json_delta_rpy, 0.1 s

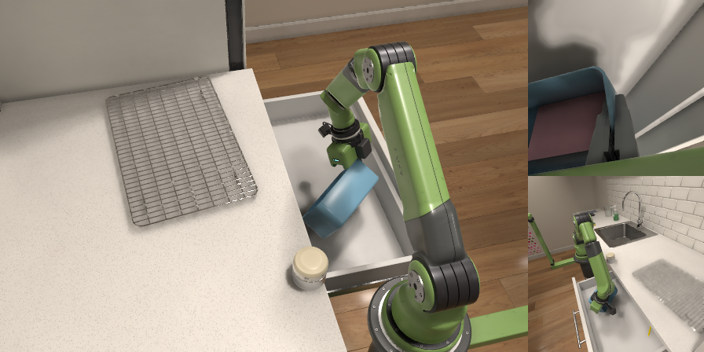R 387 -52 820, -29 -25 -92, 65 -76 0, 2. Camera -287 337 1748, 62 -15 -77, -22 -97 0

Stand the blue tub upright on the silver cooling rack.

{"arm": {"position": {"x": 1.8, "y": 1.5, "z": 1.3}, "rotation": {"roll": 2.7, "pitch": -3.4, "yaw": -0.1}, "grip": 0.00}}
